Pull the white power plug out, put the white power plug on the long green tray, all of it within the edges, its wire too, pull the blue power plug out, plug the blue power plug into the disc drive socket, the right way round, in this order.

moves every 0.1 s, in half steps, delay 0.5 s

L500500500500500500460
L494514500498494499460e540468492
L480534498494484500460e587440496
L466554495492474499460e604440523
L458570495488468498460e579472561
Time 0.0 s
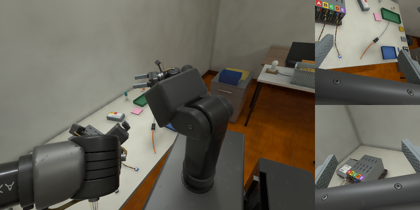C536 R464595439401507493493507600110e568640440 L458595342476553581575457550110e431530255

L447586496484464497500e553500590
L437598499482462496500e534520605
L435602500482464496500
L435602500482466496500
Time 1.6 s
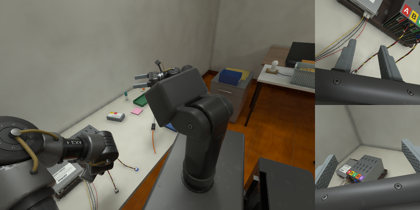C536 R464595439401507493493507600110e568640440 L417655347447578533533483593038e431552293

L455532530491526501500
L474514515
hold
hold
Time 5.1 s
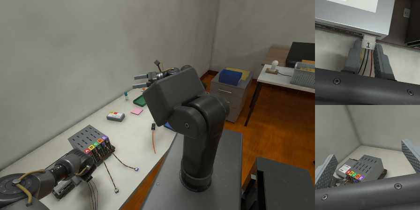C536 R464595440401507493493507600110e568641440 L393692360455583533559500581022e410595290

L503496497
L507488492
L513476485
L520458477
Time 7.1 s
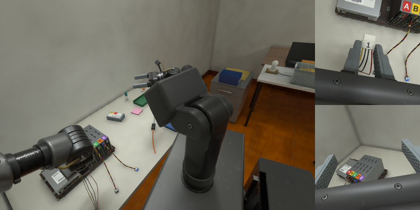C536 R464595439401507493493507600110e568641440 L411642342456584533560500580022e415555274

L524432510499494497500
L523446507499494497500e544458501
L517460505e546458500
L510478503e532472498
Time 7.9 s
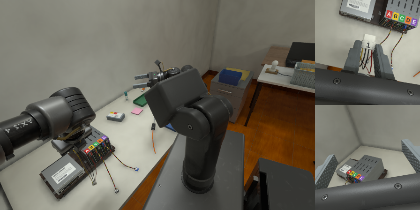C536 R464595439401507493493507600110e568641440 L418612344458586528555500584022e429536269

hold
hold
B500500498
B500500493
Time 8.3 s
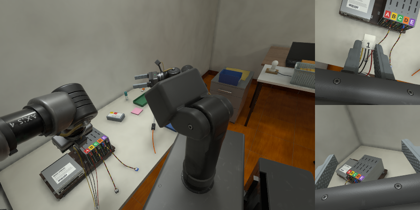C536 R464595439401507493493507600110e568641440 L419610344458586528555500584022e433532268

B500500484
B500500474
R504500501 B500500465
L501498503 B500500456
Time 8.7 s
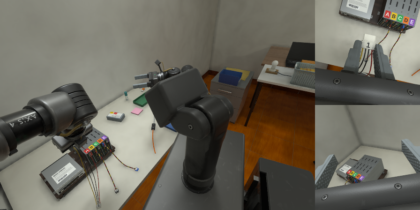C536 R464595439401507493493507600110e568641440 L419610344458586528555500584022e433532268

B500500449
R502498501 L502500501 B500500441
B500500434
R504498499 B500500429
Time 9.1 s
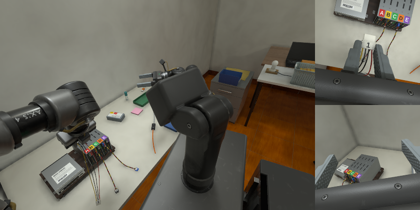C536 R472595443400507498498507600110e574641439 L421610350459586530559500581022e432532272

R503500499 L502498501 B500500423
B500500419
B500500416
B500500414
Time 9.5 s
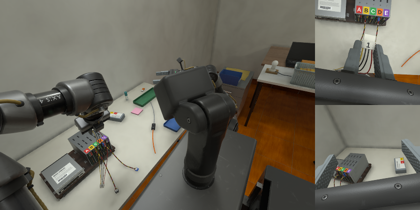C536 R496595450401507513514507599110e595641431 L432610366464586536571500571022e431532287

B500500414
B500500413
B500500413
B500500416
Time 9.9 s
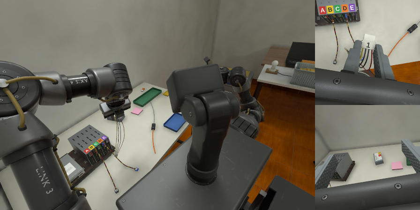C536 R533595454406507535535507593110e623641414 L451610387473586543585500553022e433532308

B500500419
B500500423
B500500430
B500500435
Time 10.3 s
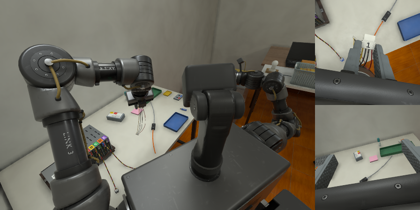C536 R573595449418507556557507582110e651641388 L477610403484586548595500531022e440532332

L498500499 B500500442
B500500449
R497500501 B500500457
L498500499 B500500466
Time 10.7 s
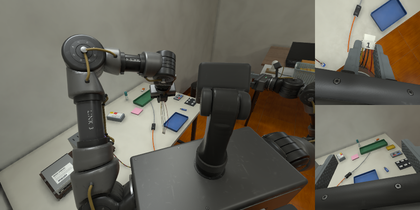C536 R608595435433507574574507567110e670641358 L505610413496586550600500509022e452532352

L496500501 B500500475
R496498501 B500500484
R495498503 L496500501 B500500493
B505500499
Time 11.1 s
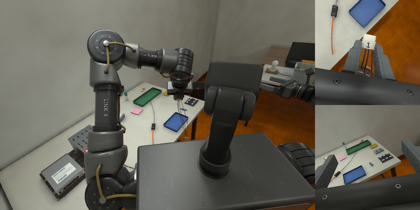C536 R630595421445507584584507554110e680641333 L525610415504586551600500492022e464532365

B513500500
B523500500
B533500500
B542500501
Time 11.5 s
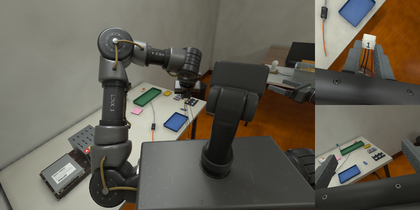C536 R638595415451507587587507549110e683641322 L532610416507586550599500486022e470532370

B550500500
B556500500
B562500500
B568500500
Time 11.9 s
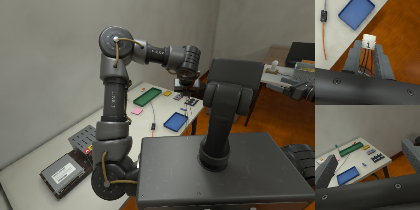C536 R638595420451507587587507548110e683640326 L532610421507586551599500486022e470532375

B572500500
B574500500
B574500500
B572500499
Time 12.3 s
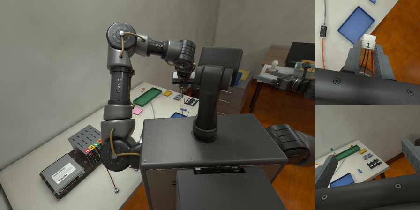C536 R637595442451507587587507548110e682640346 L532610443507586550599500486022e470532395

B570500499
B566500500
B562500500
B556500500
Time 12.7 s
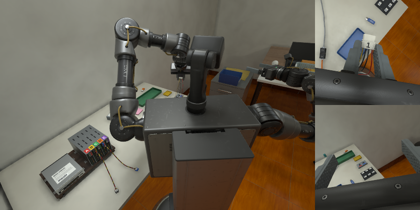C536 R637595472451507587587507548110e682640375 L531610473507586550599500486022e469532423

B548500500
B540500500
L499496491500500500500 B531500500
B521500500
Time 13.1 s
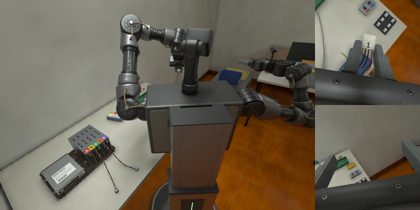C536 R637595500451507587587507548110e682640403 L531610501507586550599500486022e469532452

B511500500
hold
hold
hold
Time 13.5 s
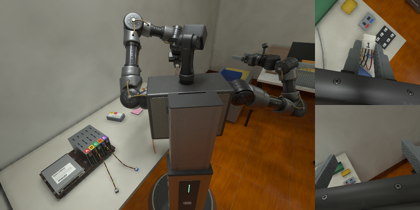C536 R637595519451507587587507548110e681640424 L531610520507586550599500486022e468532473

hold
hold
hold
hold
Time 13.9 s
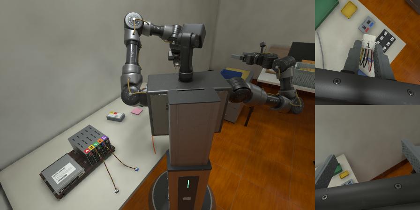C536 R636595523451507587587507548110e681640430 L531610524507586550599500486022e468532479

hold
L489488501500502500500
L478478503500504500500
L465464505500508500500
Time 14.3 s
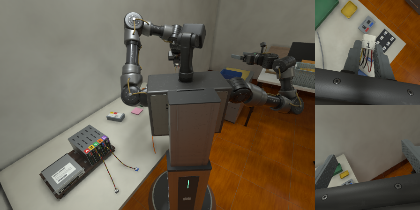C536 R637595523451507587587507548110e681640429 L531610524507586550599500486022e468532478

L456456507500510500500
L442448511498512499500
L428448515498514499500
L413452523498518499500
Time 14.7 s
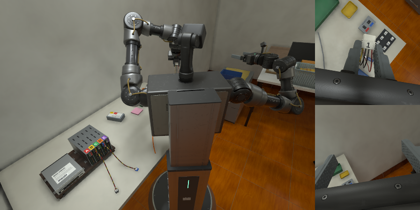C536 R637595523451507587587507548110e681640429 L530609524508586550599500485022e468532478

L401462527500520500500
L395484534500522500500e395522481
L395506538500522500500e399532487
L400528544500522500500
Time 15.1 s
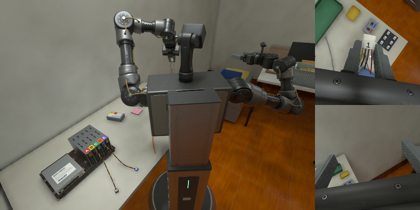C536 R637595523451507587587507548110e681640429 L522601525511587549598500479022e457530475

L406546544500520500500
L413560543502518501500
L419568543502516501500
L425574543502514501500
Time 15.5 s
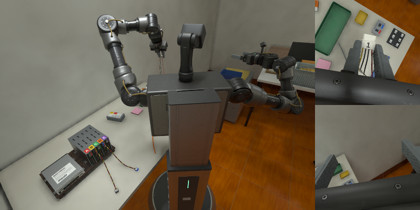C536 R636595523451507587587507548110e681640429 L504594530517587547594499466022e436532471

L430578541502514501500
L439578539503512499500e456556507
L445576535501512498500
L455566530501508498500
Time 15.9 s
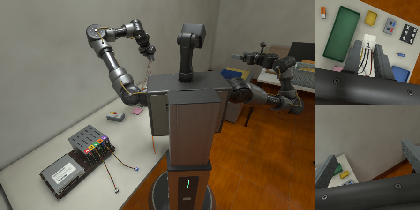C536 R636595523451507587587507548110e681640429 L483604539525587544587500452022e418542471

L463558524502508501500
L473544519
L479532514500504500500
L487518506
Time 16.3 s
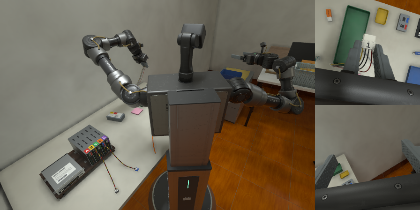C536 R636595523451507587587507548110e681640429 L470619547529586542583500444022e408555473

L495508503
hold
hold
hold
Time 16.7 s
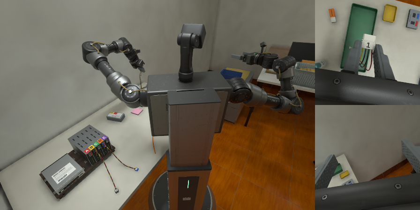C536 R636595523451507587587507548110e681640429 L463630552531586541580500440022e403563475

hold
hold
hold
hold
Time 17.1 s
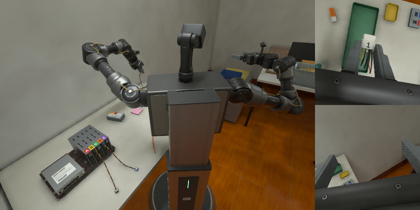C536 R636595523451507587587507548110e681640429 L462632553531586541579500439022e402565475

hold
hold
hold
hold
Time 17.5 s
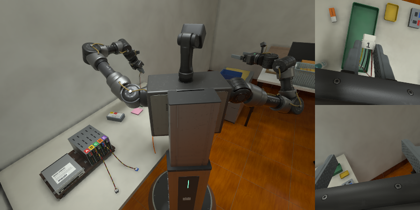C536 R636595523451507587587507548110e681640429 L462631552531586541580500439022e402564475

hold
hold
hold
hold
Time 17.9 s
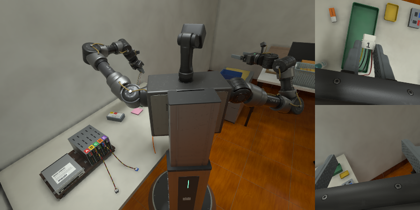C536 R636595523451507587587507548110e681640429 L462631552531586541580500439022e402564475

hold
hold
hold
hold
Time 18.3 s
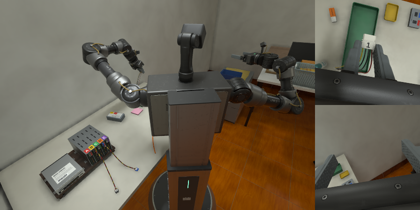C536 R636595523451507587587507548110e681640429 L462631552531586541579500439022e402564475

hold
hold
hold
hold
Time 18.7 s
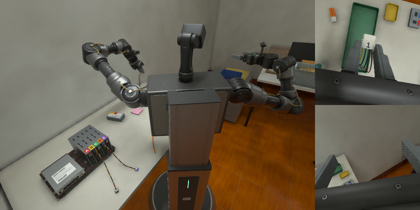C536 R636595523451507587587507548110e681640429 L462631552531586541579500439022e402564475

hold
hold
hold
hold
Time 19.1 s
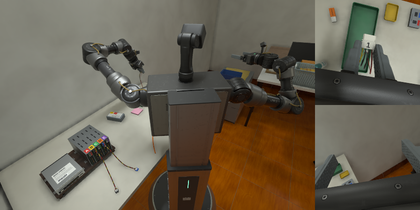C536 R636595523451507587587507548110e681640429 L462631552531586541580500439022e402564475

hold
hold
hold
hold
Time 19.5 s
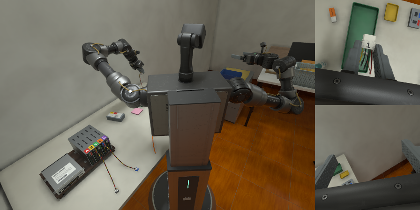C536 R636595523451507587587507548110e681640429 L462631552531586541580500439022e402564475

hold
hold
hold
hold
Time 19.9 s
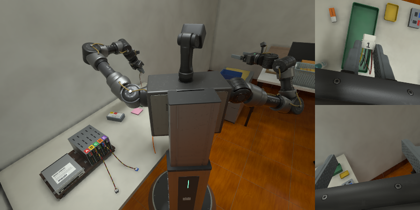C536 R636595523451507587587507548110e681640429 L462631552531586541580500439022e402564475

hold
hold
hold
hold
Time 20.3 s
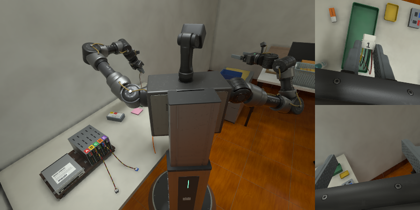C536 R636595523451507587587507548110e681640429 L462631552531586541580500439022e402564475

hold
hold
hold
hold
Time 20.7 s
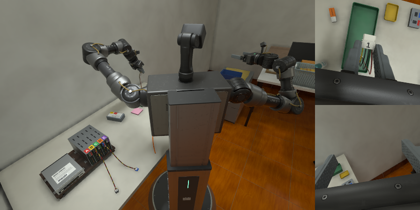C536 R636595523451507587587507548110e681640429 L462631552531586541580500439022e402564475

hold
hold
hold
hold
